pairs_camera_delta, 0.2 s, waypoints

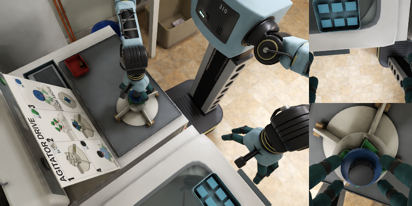R -68 -37 844, -5 43 90, -88 -44 16, 46, tips 19 -31 131, 19 31 131, -19 31 131, -19 -31 131. L 246 139 592, -4 42 90, -51 -79 35, 112, tips 19 66 131, 19 -66 131, -19 -66 131, -19 66 131. Base. Camera 882, 4 -43 -90

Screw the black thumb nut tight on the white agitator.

R: position x=+0 y=+0 z=+0 grip=-1 thumb thumb_x=+0 thumb_y=-1 thumb_z=+0 index index_x=+0 index_y=+1 index_z=+0 middle middle_x=+0 middle_y=+1 middle_z=+0 ring ring_x=+0 ring_y=+0 ring_z=+0 | L: position x=+0 y=+0 z=+0 rotation rx=-0.1 ry=+0.0 rz=+0.0 | base forward=+0 left=+0 turn_left=+0.0
